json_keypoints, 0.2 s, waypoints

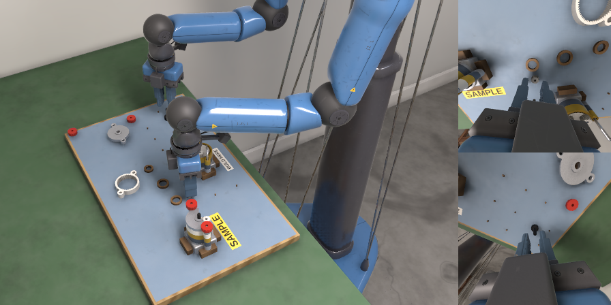R 370 -223 85, 0 0 -100, 67 -75 0, 22. L 441 64 56, 0 0 -100, -32 -95 0, 27. Base. Camera 779 864 1004, -35 -63 -70, -87 49 0
{"right": {"points": [370.0, -222.8, 204.7, 356.1, -207.2, 84.7, 383.9, -238.3, 84.7]}, "left": {"points": [440.8, 64.2, 176.0, 433.2, 42.1, 56.0, 448.1, 86.9, 56.1]}, "base": [0.0, 0.0, 0.000]}

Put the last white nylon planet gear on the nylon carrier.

{"right": {"points": [370.1, -222.8, 203.4, 356.2, -207.2, 83.4, 384.1, -238.3, 83.4]}, "left": {"points": [441.0, 64.1, 174.8, 433.4, 42.0, 54.7, 448.3, 86.8, 54.8]}, "base": [0.0, 0.1, 0.000]}
